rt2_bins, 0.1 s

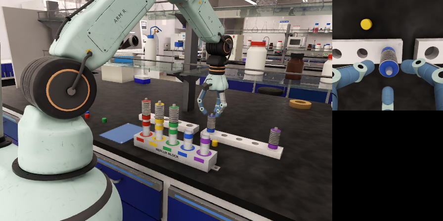R 519 -125 930, 1 1 -100, 52 85 1, 44, tips 0 -30 146, 26 15 146, -26 15 147. Base. Camera -284 -437 1205, 79 53 -31, 56 -83 2

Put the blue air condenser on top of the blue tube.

0 128 128 121 128 128 128 191 128 130 128 126 127 128 130 127 128 128 128 128
